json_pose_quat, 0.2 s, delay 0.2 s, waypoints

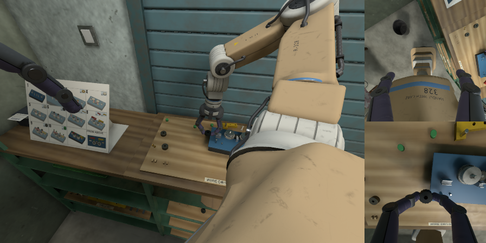R 248 -512 91, 1 1 -100, -93 -36 -2, 20, tips 0 -18 146, 0 19 146. L 279 -46 437, 0 0 -100, 0 -100 0, 126, tips 0 75 146, 0 -74 147. Base. Head -54 40. Camera 68 -73 544, 44 -62 -65, -81 -58 0
{"right": {"position": [0.248, -0.512, 0.091], "rotation": [0.008, -0.825, 0.566, -0.003], "gripper": 0.020, "thumb": [0.000, -0.018, 0.146], "index": [0.000, 0.019, 0.146]}, "left": {"position": [0.279, -0.046, 0.437], "rotation": [0.001, -1.000, 0.000, 0.001], "gripper": 0.126, "thumb": [0.000, 0.075, 0.146], "index": [0.000, -0.074, 0.147]}, "base": [0.000, 0.000, 0.000], "head": [-0.948, 0.700]}

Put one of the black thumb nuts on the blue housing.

{"right": {"position": [0.208, -0.553, 0.105], "rotation": [-0.001, -0.915, 0.403, 0.000], "gripper": 0.005, "thumb": [0.000, -0.005, 0.141], "index": [0.000, 0.000, 0.139]}, "left": {"position": [0.280, -0.046, 0.437]}, "head": [-0.947, 0.700]}
